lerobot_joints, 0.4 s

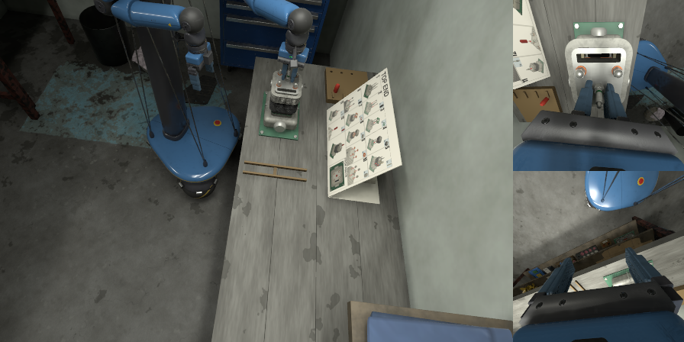R joints 3 -40 143 0 -98 -3, 218 -222 192, 10 0 -99, 0 100 0, 94. L joints -37 30 77 0 -106 131, 503 -98 212, 0 0 -100, -100 -8 0, 24. Torso joints 835. Base. Camera 663 -1009 1046, -12 50 -86, 93 37 8
{"right_j1.pos": 3.1, "right_j2.pos": -39.6, "right_j3.pos": 143.2, "right_j4.pos": 0.3, "right_j5.pos": -97.7, "right_j6.pos": -3.0, "right_grip.pos": 100, "left_j1.pos": -36.6, "left_j2.pos": 29.5, "left_j3.pos": 76.9, "left_j4.pos": -0.1, "left_j5.pos": -106.2, "left_j6.pos": 131.1, "left_grip.pos": 25, "t1.pos": 835.2, "forward.pos": 0.0, "left.pos": 0.0, "turn_left.pos": 0.0}

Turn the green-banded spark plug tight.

{"right_j1.pos": 3.2, "right_j2.pos": -39.6, "right_j3.pos": 143.2, "right_j4.pos": 0.4, "right_j5.pos": -97.7, "right_j6.pos": -3.1, "right_grip.pos": 100, "left_j1.pos": -36.7, "left_j2.pos": 29.5, "left_j3.pos": 76.8, "left_j4.pos": -0.1, "left_j5.pos": -106.1, "left_j6.pos": 132.2, "left_grip.pos": 11, "t1.pos": 835.2, "forward.pos": 0.1, "left.pos": 0.0, "turn_left.pos": 0.0}
